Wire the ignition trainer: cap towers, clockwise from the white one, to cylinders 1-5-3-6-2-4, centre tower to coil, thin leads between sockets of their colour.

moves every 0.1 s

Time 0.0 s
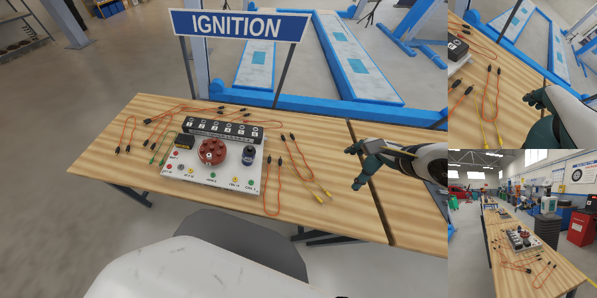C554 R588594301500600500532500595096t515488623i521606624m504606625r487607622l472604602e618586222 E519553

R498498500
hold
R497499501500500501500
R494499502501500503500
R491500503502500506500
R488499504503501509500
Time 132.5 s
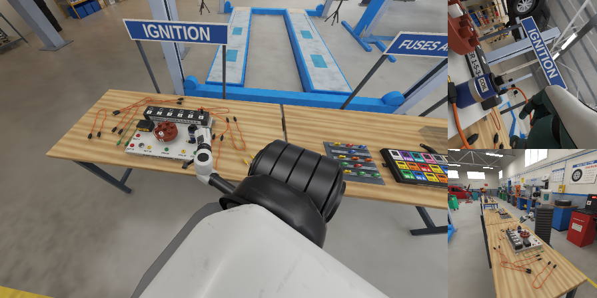C555 R477648375527566570455444570017t515525624i515569625m506544574r490540566l479539560e538632275 E448555

hold
hold
hold
hold
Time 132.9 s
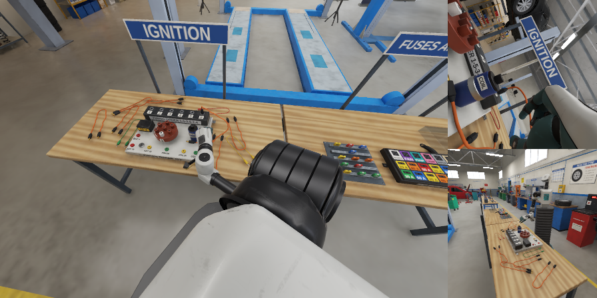C555 R479648376527566570456444570017t515525624i515569625m506544574r490540566l479539560e539631275 E448555

hold
hold
R497500502496502506500
R496501504491505513500
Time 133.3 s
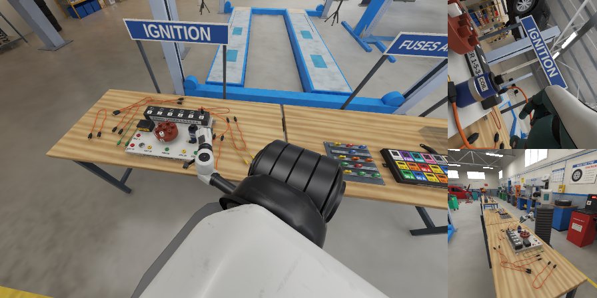C555 R478649376525568569458444571017t515525624i515569625m506544574r490540566l479539560e539631275 E448555

R493501506486507519500
R491502508483508523500
R491503509481509526500
R491504509481509527500
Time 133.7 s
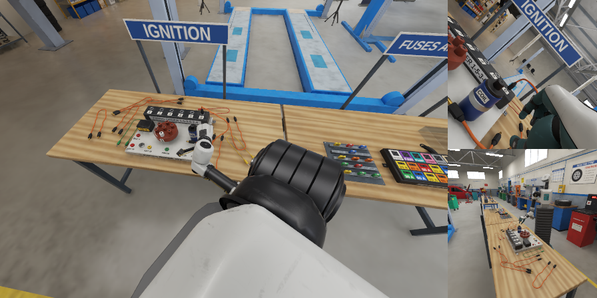C555 R475650378509585551480451585017t515525624i515569625m506544574r490540566l479539560e535632281 E448555

R492505508481509527500
R494507507480510527500
R495508506481510526500
R497510504482509524500
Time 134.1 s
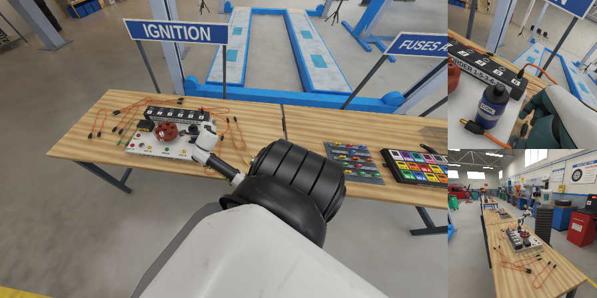C555 R471655381474594523511480597017t515525624i515569625m506544574r490540566l479539560e538629291 E448555

R499512502485507520500
R499512501489505515500
R497513500494502508500
R495514500
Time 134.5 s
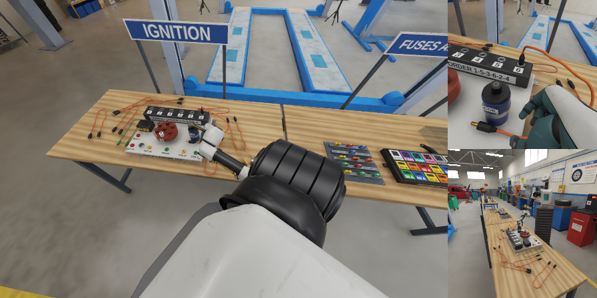C555 R469660381454588510521500598017t515525624i515569625m506544574r490540566l479539560e544627296 E448555

R496510499
hold
hold
hold
hold
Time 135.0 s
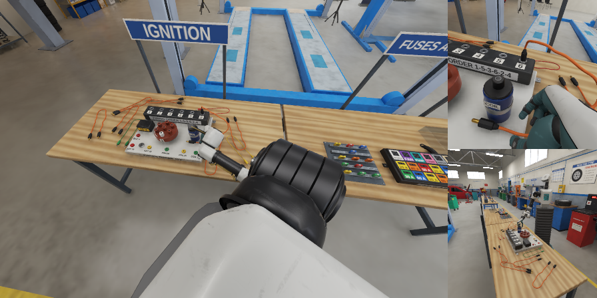C555 R468663381454588509521500598017t515525624i515569625m506544574r490540566l479539560e542627295 E448555

R498506503501496503500
R497513505501492506500
R496517504501491506500
R494516502501493505500
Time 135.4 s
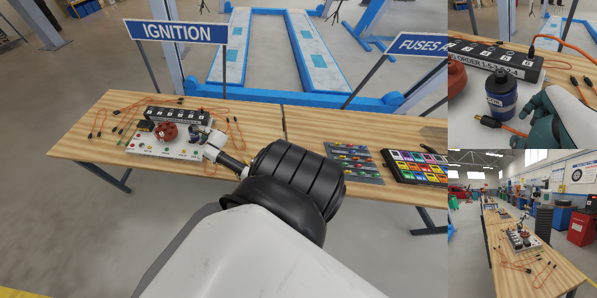C555 R467668383448585506512500599017t515525624i515569625m506544574r490540566l479539560e545626296 E448555

R493513501501496503500
R493510500
R494507499
R496505499500500500500
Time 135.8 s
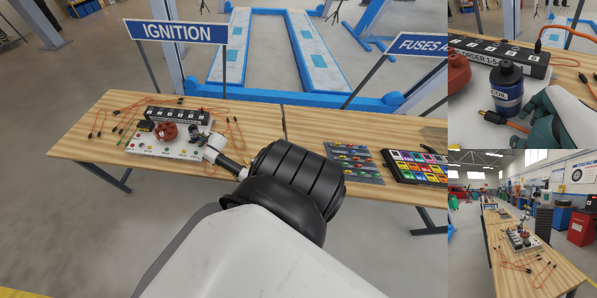C555 R464673383446584505508500600017t515525624i515569625m506544574r490540566l479539560e542627295 E448555

hold
hold
hold
R500501499t499504500i500496500
R501501499
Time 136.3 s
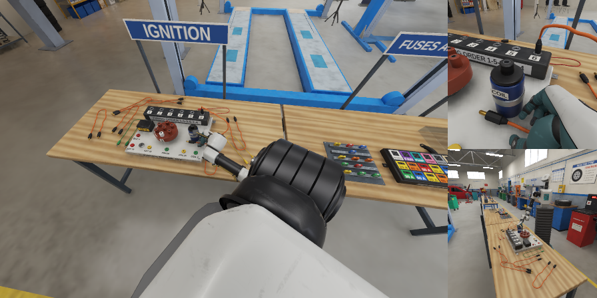C555 R464673383445583504508500600015t516526624i515568625m506544574r490540566l479539560e542627295 E448555

Ri500495500
Rt499504500i500495500
Rt499504500i500495500
Ri500495500
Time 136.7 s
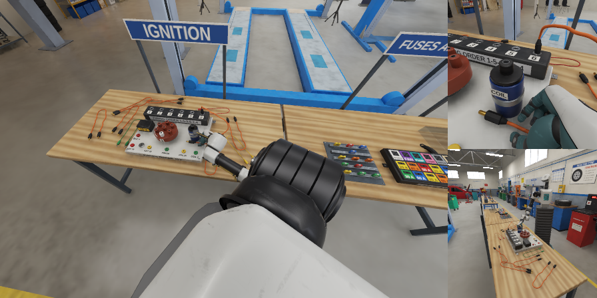C555 R464673383445583505508500600008t516530624i516562626m506544574r490540566l479539560e542627295 E448555

Rt499504500i500494500
Rt498504500i500494500
Rt499504500i501494500
Rt499505500i501494500
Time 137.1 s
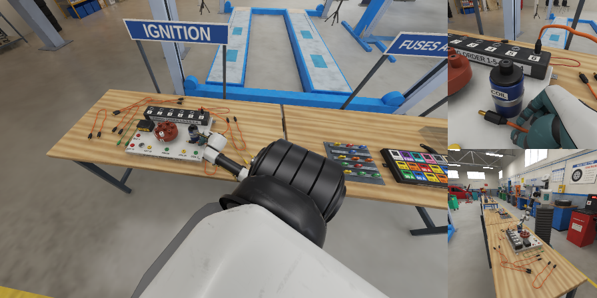C555 R464673383445583505508500600002t516533625i516557626m506544574r490540566l479539560e542627295 E448555

Rt499505500i501494500
Rt499505500i501494499
Rt498506500i501493498
Rt498507499
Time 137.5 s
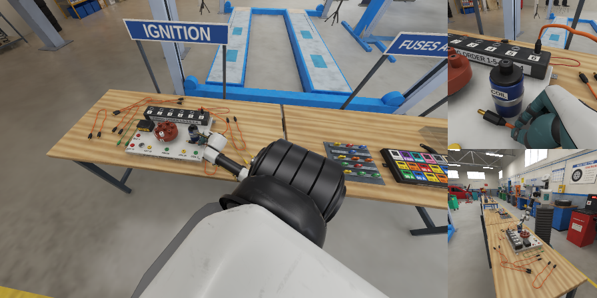C555 R464673383445583504508500600000t517536626i517551626m506544574r490540566l479539560e542627295 E448555

Rt498508499
Rt498510499
hold
Ri500497499
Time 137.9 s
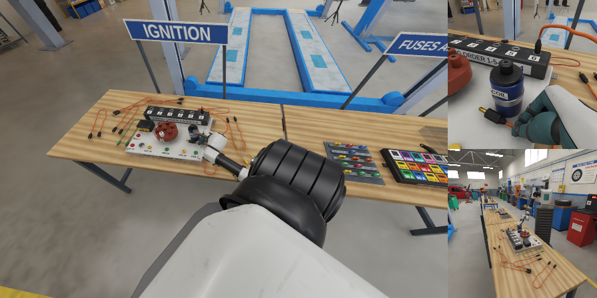C555 R464673383445583504508500600000t517540626i517551626m506544574r490540566l479539560e542627295 E448555

Rt499518494i502485494m500500498r500500498l500500498
Rt501527489i505476489m500500497r500500497
Rt502532485i506471484m500500497l500500497
Rm500500497r500500497l501500497
Rt502533485i506471484m500500497r500500497
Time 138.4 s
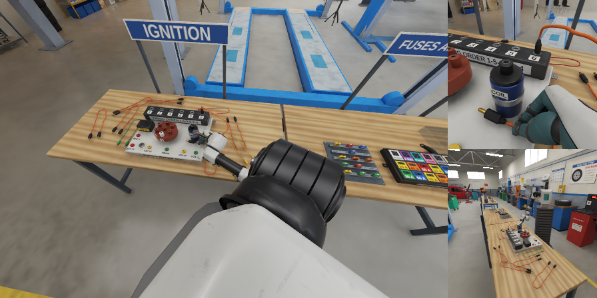C555 R464673383445583504508500600000t517541626i517551625m506544571r490540563l479539557e542627295 E448555

Rm500500497r500500497l501501498
R499501499t501531487i505472486m500500497r500500497l500500498
Rt501529488i505474487m500500497l500500498
R498502499t501528488m500500497r500501497l500500498
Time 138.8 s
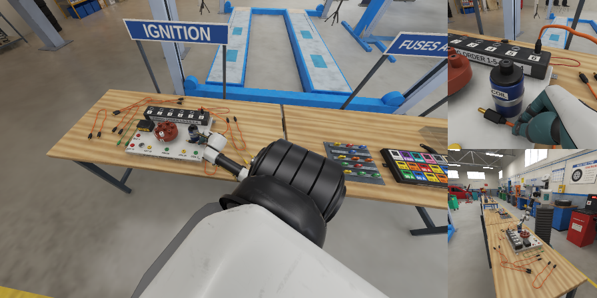C555 R464673383445584505508500600000t517541626i517551625m506544567r490540560l479540554e542627295 E448555

Rt501528489i505475488m500500497l500501498
Rt501527489i505476488m500500497
Rm500501498r500501498l500501499
Ri505476489l500501499
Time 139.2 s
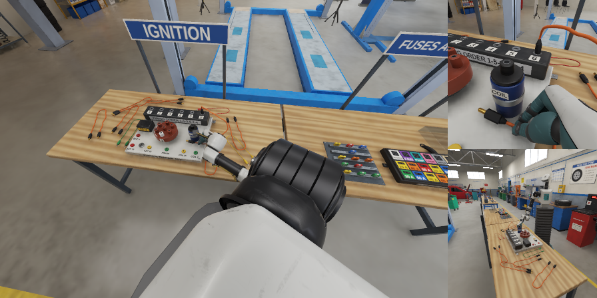C555 R464673383445584505508500600000t517541626i517551625m506544563r490541557l479541552e541627295 E448555

Rt501526490m500501499r499501499
hold
R500500499t500521492i503481492m500500501r500501501
R500498500t499505497i501497498m500499505r500498502l501498502
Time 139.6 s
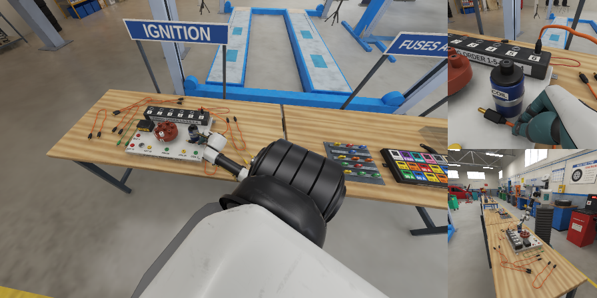C555 R464673383445584504508500600000t517541626i517550625m506545563r490542557l478541551e542627295 E448555

R500495500t498489498i498513500m500497508r500499505l501498506
R499493500t497484498i497518500m500499508r500499505l501498507
R500494499t498483498i498520499m500500506r500500504
R500495499t499490500i499510500m500500502l500500503
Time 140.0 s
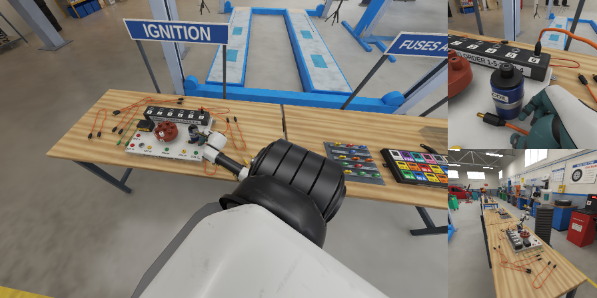C555 R464672383445584504508500600012t515528624i515566625m506543572r490540562l479539558e542627295 E448555

R503497499500498499500t500497500m500500502r500500502
R509498500500496498500r500500502l500500501
R516498500500493497500r500500502
R520498500500492496500r500500502
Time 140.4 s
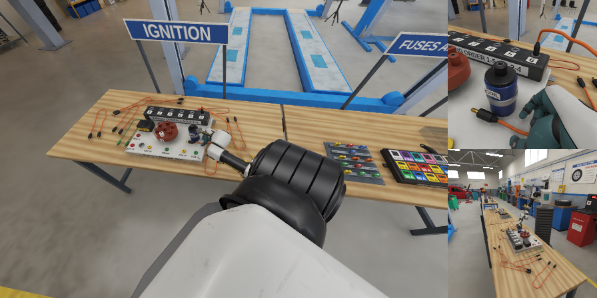C555 R470671383448585501501500600017t515525624i515570625m507543574r490540565l479539559e548625298 E448555

R520498499500492496500
R519498499500492496500
R515501499500493497500
R510505499500495498500
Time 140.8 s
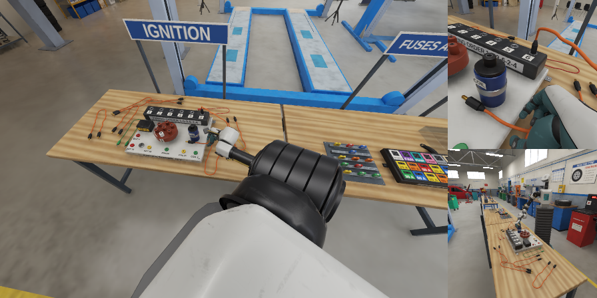C555 R477672383453588495490500600017t515525624i515570625m507543574r490540566l479539559e557619302 E448555

R505508499
R501509500500499499500
R499508500
R499505500
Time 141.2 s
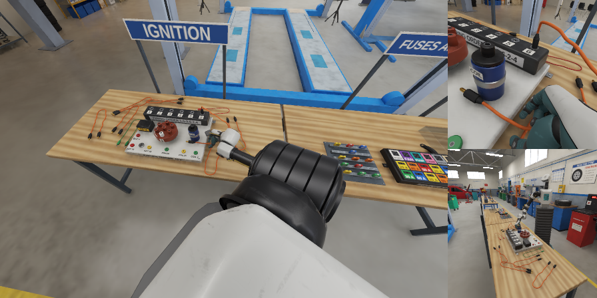C555 R478676383454588494488500599017t515525624i515570625m507543574r490540566l479539559e557620301 E448555

R499503499
hold
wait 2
R499500499t500504500i500496500
R499500498
